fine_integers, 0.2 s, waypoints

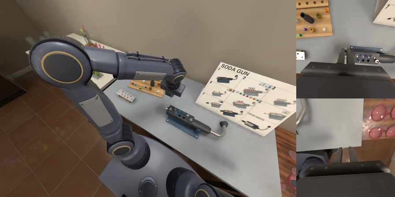R 266 -420 182, 0 0 -100, -1 -100 0, 20. L 400 115 168, 30 0 -95, 0 -100 0, 6. Base. Head 33 54. Camera 33 38 619, 49 31 -81, 54 -84 0
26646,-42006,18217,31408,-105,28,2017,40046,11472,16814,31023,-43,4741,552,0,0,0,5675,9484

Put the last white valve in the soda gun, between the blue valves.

26670,-42005,18210,31411,-106,31,2017,35511,3433,16824,31065,-101,4620,0,28,-25,-9,5619,9471
